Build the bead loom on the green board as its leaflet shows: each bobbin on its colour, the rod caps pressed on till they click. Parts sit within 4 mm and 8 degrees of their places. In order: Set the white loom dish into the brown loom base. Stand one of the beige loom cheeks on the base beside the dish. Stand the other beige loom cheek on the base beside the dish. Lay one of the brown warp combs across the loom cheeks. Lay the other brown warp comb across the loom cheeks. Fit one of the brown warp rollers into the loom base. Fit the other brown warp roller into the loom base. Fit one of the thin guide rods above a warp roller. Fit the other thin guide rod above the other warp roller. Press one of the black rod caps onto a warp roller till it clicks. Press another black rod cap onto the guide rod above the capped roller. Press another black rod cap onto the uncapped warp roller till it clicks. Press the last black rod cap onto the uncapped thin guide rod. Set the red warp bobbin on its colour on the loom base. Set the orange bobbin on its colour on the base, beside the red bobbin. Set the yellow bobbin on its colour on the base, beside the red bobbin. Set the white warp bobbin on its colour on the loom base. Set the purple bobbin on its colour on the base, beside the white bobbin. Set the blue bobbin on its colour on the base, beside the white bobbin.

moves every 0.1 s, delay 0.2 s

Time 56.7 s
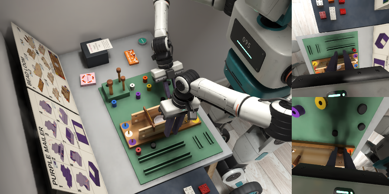C550 R531765461525586456592493538025e521685562 L521740407486599494409485461022e583654361

R500500500500500500512
hold
hold
hold
R499499500
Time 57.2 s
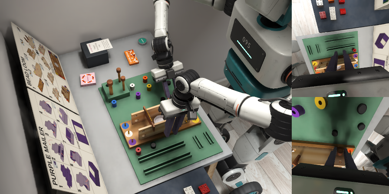C550 R531765461525586456592493538037e521685562 L521740407486599494409485461022e583654361

R498492504
R495484508
R493476510501499502500
R492469510503497505500
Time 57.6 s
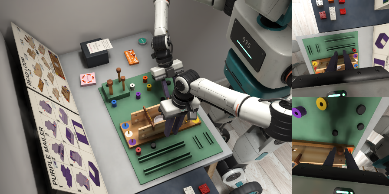C550 R530763462525586456592493538037e522684563 L521740407486599494409485461022e583654361

R489459507507492510500
R486449505511489515500e496461482
R485443505513488518500e498453479
R484442506513487520500
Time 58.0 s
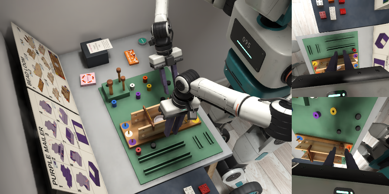C550 R526747466518592464589501545037e523677565 L521740407486599494409485461022e583654361

R481444506513486520500
R476448505514487519500
R466460506514487519500
R455472507513487519500e504478482
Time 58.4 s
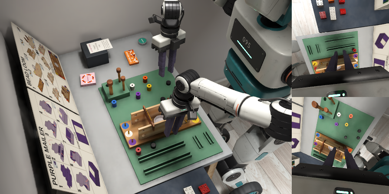C550 R518722469494598484576515563037e524658556 L521740407486599494409485461022e583654361

R444484509513487520500e503486486
R437493510513487520500e500495489
R434498510513487520500e497501490
R433499509512487520500e497502493
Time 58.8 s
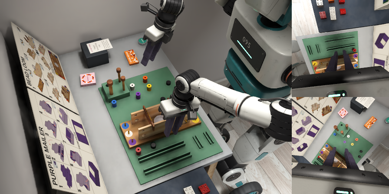C550 R497711472467594499556520580037e525649548 L521740407486599494409485461022e583653361

R438504508512487520500
R446511507513487520500
R459524504513487521500
R472537502512486521500
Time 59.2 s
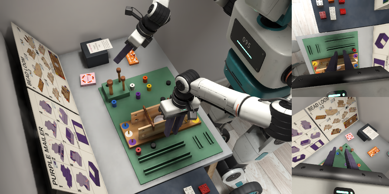C550 R469712476441580507534516593037e524649545 L521740407486599494409485461022e583654361

R485547500512486519500
R495551499511488517500
R500543498507491512500
R501531498503495506500
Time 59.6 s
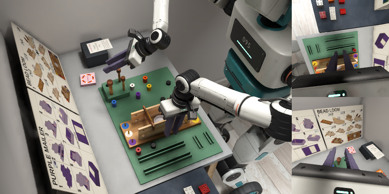C550 R458728477419558507512504599037e520656541 L521740407486599494409485461022e583654361

R501516499501498502500
R501506500
hold
R501501500500500500500
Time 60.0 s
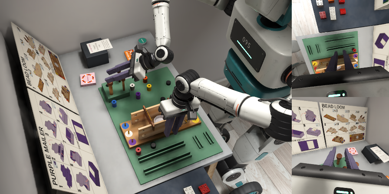C550 R458738476414550504505500600037e517664537 L521740407486599494409485461022e583654361

hold
R500502500
R500509500
R499516500
R499517500501499500500
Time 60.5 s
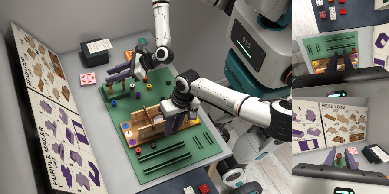C550 R458739477414550504505500600037e517665537 L521740407486599494409485461022e583654361

R500514500
R500509501
R500503501
hold
